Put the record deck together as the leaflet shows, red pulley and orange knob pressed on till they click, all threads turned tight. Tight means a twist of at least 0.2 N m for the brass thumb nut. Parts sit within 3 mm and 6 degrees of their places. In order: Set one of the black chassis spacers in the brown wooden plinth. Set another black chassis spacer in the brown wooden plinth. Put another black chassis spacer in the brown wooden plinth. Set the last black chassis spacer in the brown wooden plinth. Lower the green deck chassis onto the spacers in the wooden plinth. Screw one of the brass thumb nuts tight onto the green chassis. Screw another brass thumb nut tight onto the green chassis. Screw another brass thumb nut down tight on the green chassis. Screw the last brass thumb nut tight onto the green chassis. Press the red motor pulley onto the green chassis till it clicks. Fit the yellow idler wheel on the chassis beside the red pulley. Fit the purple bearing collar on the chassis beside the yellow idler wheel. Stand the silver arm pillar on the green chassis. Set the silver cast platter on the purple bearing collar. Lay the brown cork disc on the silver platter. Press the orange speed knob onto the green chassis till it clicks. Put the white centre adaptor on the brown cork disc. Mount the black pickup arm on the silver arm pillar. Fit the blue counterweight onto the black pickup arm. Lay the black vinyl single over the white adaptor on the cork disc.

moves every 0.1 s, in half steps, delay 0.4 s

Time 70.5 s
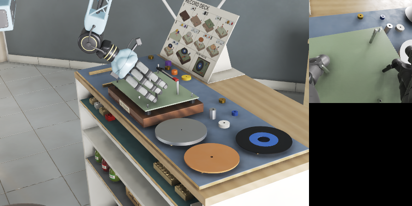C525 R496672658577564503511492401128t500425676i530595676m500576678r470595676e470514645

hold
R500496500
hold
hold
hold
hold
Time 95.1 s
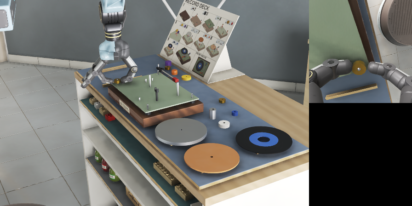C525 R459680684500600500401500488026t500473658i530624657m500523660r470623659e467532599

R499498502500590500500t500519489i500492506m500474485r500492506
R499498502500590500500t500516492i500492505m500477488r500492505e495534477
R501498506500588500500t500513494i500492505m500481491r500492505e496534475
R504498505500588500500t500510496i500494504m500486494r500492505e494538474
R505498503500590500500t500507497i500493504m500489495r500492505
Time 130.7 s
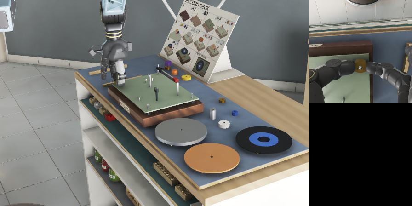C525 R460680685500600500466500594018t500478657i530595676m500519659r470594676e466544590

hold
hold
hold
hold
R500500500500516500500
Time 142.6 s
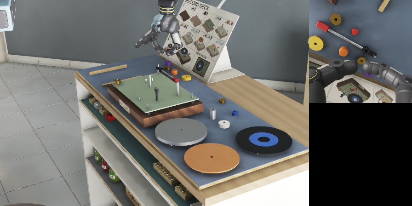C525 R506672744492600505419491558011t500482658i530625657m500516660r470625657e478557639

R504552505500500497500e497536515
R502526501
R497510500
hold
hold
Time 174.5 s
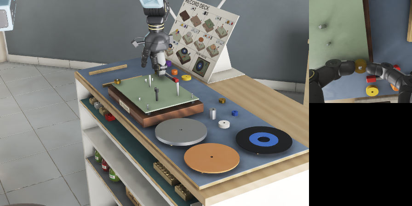C525 R499680705500600500481500598017t500478656i530609668m500519658r470611668e474548610

R500500500500584500500t500504498m500493497
R500500500500586500500m500494497r500499500e500502497
R499500502500586500500i500499500m500493497
R499500502500584500500t500506498m500492497r500499500e500500497
R499500502501584498500t500506497i500499500m500491496r500498501
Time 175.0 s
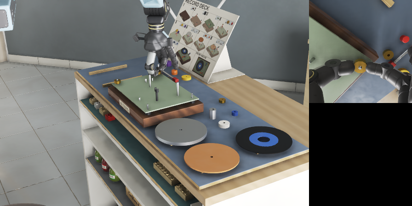C525 R499680705500600499555501584019t500478657i530598675m500519659r470600675e474548611

R500500500501586498500i500498500r500497501e500502497
R500500500500586500500t500507497m500490496r500497501
R500500500500584500500e500500500
R499500502500568500500m500489495r500499500
R499500502500538500500
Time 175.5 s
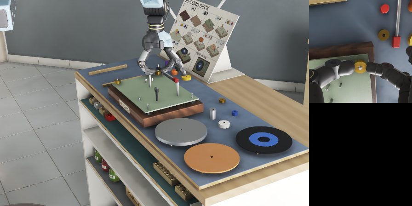C525 R499680705500600500598500521019t500477657i530596676m500520659r470597675e474547611

Rm500490496
hold
Rt500506498m500491496
Rt500503499m500495498
Rt500501500m500499500
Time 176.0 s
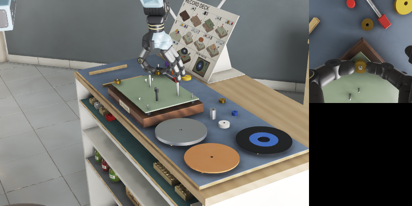C525 R499680705500600500594500466019t500478657i530594676m500520659r470594676e474547611

Rt500499500m500500499
Rm500500499
R500502500500484500500t500499500m500500499
R500500500500452500500t500498500m500501500e500504497
R500500500500426500500t500497499i500504498m500502500r500504498
R500500500500416500500e500504497
R500500500500414500500t500498500m500501500
R498500499500414500500t500499500i500505498r500505498e499504494
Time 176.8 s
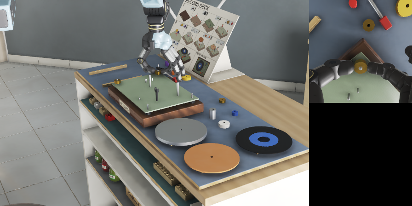C525 R499680705500600500597500474023t500476657i530594676m500522659r470594676e474547611

R500500500500414500500t500500501i500515492r500515492
R501500498500416500500i500519489r500519488e500504497
R500498500500416500500i500518488r500517488e500504497
R498500499500416500500i500512491r500512491e500504497
R500500500500414500500i500507494r500507494e500502500
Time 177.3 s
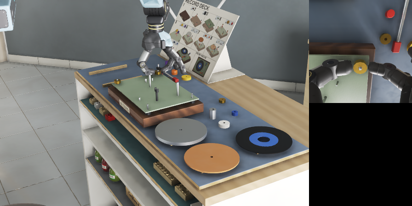C525 R499680705500600500587500548027t500474657i530600673m500524660r470601673e474547611

R502500501500414500500i500504496r500504497e500502500
R500500500498416499500i500503498r500503498e500502500
R500500500498416499500
R500500500500416500500e500500500
R502498501500416500500e500502497
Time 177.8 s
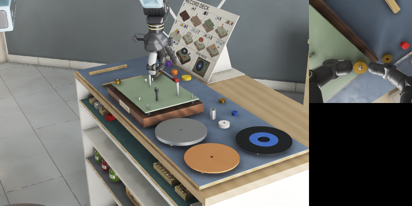C525 R499680705500600500528500596027t500474658i530622659m500524660r470622659e474548610

R501500498500416500500e500504497
R500500500500414500500e502506501
R500500500500414500500
R500500500500434500500t500503500m500497500e500500500
R498500499498468499500t500502499m500497499
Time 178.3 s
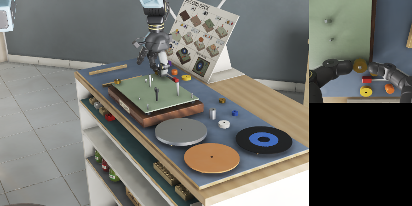C525 R499680705500600500454500589027t500474658i530625657m500524660r470625657e474548610

R500498500498510499500t500510495i500497503m500484492r500497502
R500498500500552500500t500502501i500500499m500499501r500500499e500500500
R500500500500578500500t500504499i500499500m500493498r500499500
R500500500500586500500t500512494i500496503m500480489r500495504e500502497
R500500500500586500500t500519488i500493506m500469479
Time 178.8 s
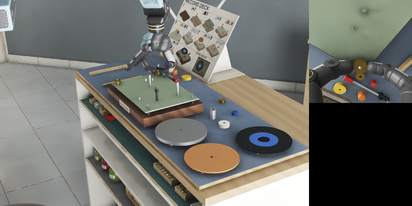C525 R499680705500600500415500553023t500476657i530624657m500521659r470624657e474549610

R500500500502584501500t500516491i500492506m500474484r500492506e500504497
R500500500500584500500t500515493i500492506m500476487r500492506e500502497
R500500500500586500500t500513494i500492505m500479489r500492505
R499500502500586500500t500510496i500492505m500483492r500492505e500498500
R499500502500584500500t500508497i500492505m500486494r500492505
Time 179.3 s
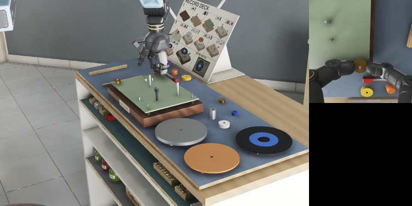C525 R499680705500600500469500595018t500478657i530618662m500519659r470618662e474548610

R499500502500584500500t500506497i500492505m500489495r500492504e500500500
R499500502500584500500t500505498i500492504m500491496r500493504
R499500502500586500500t500504499i500492504m500493497r500494504e500502497
R499500502500586500500i500493504r500495503
R497502500501586498500m500494497r500494503e500500497
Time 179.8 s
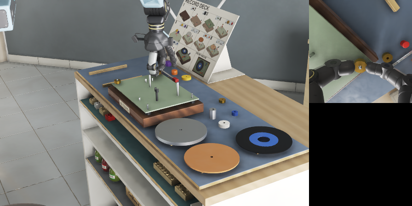C525 R499680705500600499544501590018t500478657i530606670m500519659r470606670e474548611

R499502502501584498500t500504498i500497502
R499502502500584500500t500502499i500499500m500496498r500499501e500500500
R499500502500584500500t500501500i500501499m500499500r500502499
R499500502500586500500t500499500i500502499m500499500r500503499e500500500
R499502502500564500500m500500499r500502499
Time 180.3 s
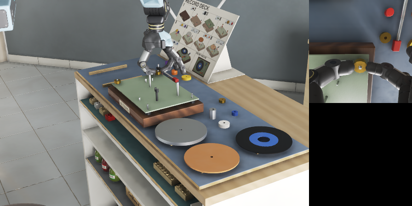C525 R499680705500600500595500532019t500477657i530596676m500520660r470597675e474547611

R500504500500530500500t500498500m500500499
R498504499500486500500
R498502499500446500500t500497500m500501500e499504494
R500500500500422500500m500502500
R500500500500416500500t500499500e500504497
